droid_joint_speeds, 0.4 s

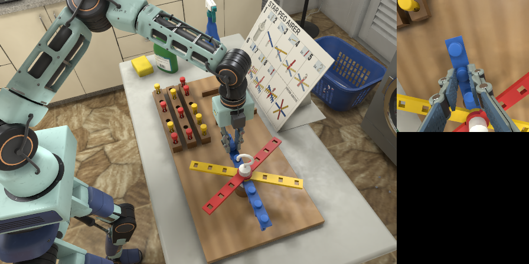R joints -46 60 -68 93 59 69 49, 563 36 120, 0 0 -100, 100 9 0, 19. Torso joints 397. Base. Camera 419 -509 843, 6 65 -76, 98 -18 -8

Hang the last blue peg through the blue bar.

[0.00, 0.00, 0.00, 0.00, 0.00, 0.00, 0.00, 0.75, 0.000, 0.000, 0.000, 0.000]
